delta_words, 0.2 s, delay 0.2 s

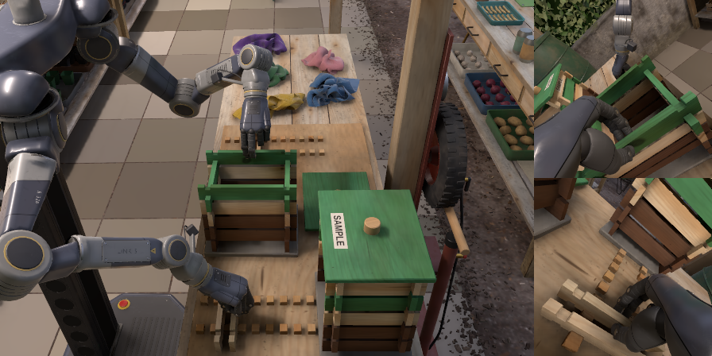R -108 975 724, 3 100 -1, 100 -3 -2, 11, tips 15 34 124, 24 60 125, 6 60 126, -10 40 66, -21 39 59. L -69 788 1083, 1 100 -7, 6 7 100, 12, tips 15 -34 124, 23 -61 125, 7 -61 125, -10 -43 56, -22 -42 51. Base. Camera 1025, -2 63 78, 100 3 0

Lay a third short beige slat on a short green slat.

R up 7 away 1 tipaway 0 close 11t501507498i500497500m500495498r500500498l501500498 L right 1 up 13 away 34 ccw 10 open 2t500502500i500499500m500499500r500503505l500501504 B500500500
